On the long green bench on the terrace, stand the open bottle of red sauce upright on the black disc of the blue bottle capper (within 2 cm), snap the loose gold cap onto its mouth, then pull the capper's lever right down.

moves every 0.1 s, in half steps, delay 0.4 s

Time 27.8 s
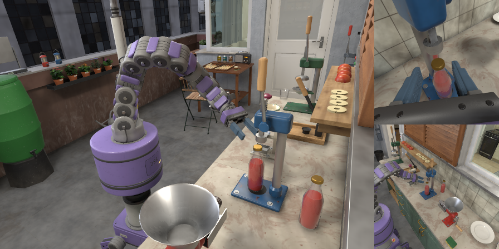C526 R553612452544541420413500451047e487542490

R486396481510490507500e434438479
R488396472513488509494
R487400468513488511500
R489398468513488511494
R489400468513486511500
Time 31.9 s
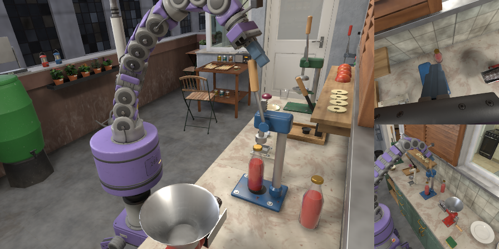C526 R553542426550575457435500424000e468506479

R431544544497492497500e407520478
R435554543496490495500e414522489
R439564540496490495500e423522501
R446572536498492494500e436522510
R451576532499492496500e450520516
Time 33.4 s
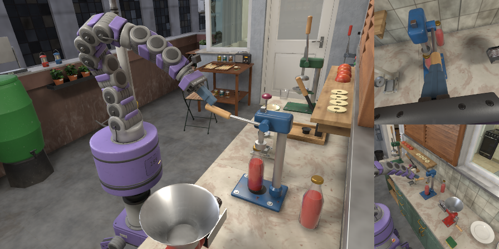C526 R520578449566563459447500415000e427511488

R492532502
R500498500500500500510
R500498500500500500505
hold
hold
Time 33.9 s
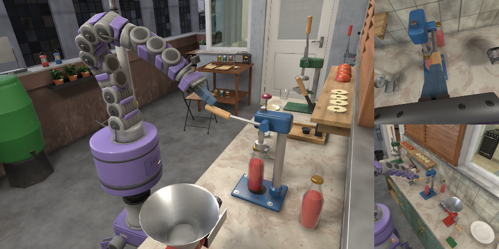C526 R520579449567561459447501415000e428510491

hold
R499502498
R505488496504502507500
R510470491505502511500
R520448482508502512500
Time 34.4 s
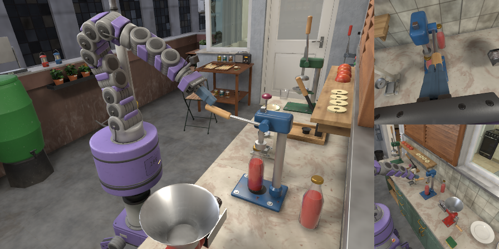C526 R520578450568560458447501415001e428510492

R528428475508504512500
R539424470506506513500
R547424466505510509500
R555426460504512507500e579470501
R560430456504512507500e592466518
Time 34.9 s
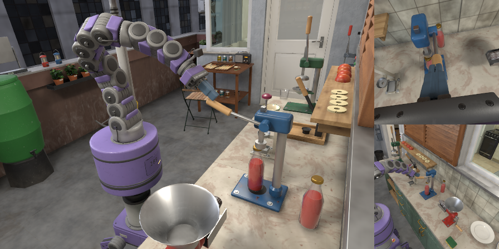C526 R523569448564566460447501415000e427512476

R565442457502510506500e601470528
R565450459501508504500e604480529
R564462461501508504500e603496521
R559472465501508502500e597508514
R555480466501506502500
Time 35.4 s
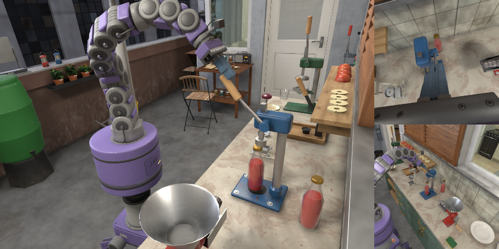C526 R538549437554574460440500420000e448505476

R546486472501504502500
R538492479501504502500e568516506
R529496484e554516499
R524498483500502500500e555524497
R525498485501502502500e563534497
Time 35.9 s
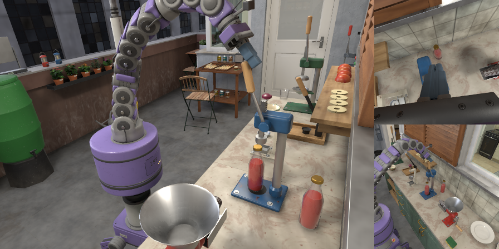C526 R553541426549576458435500424000e474508480

R525496487501502502523e567540496
R506482500e547528504
R485464519500500500540
R458446535500500500539
R447444540500500500540
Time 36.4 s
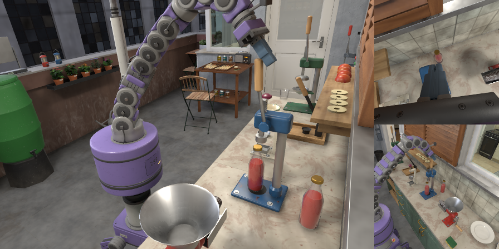C526 R561540421546578457433499426000e490514480

R453458532
R467472522
R486488508
R494492502
hold
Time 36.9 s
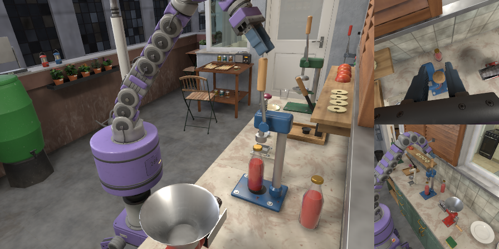C526 R554529428546578458433499426042e482506485

hold
hold
hold
hold
hold
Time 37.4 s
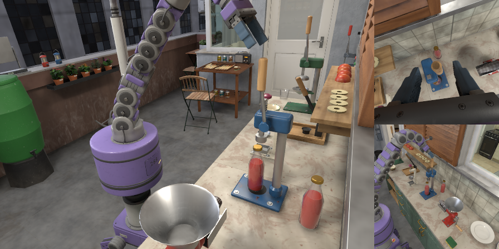C526 R551527429546578458433499426060e481505486

hold
hold
hold
hold
hold
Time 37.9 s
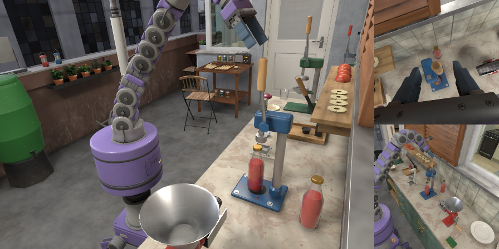C526 R551527429546578458433499426060e481505486

hold
hold
hold
hold
hold
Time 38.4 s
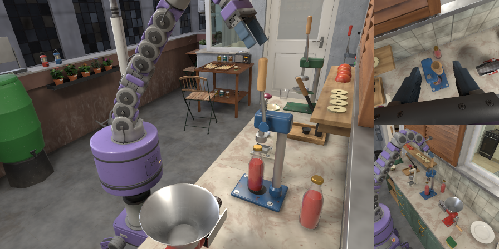C526 R551527429546578458433499426060e481505486

done
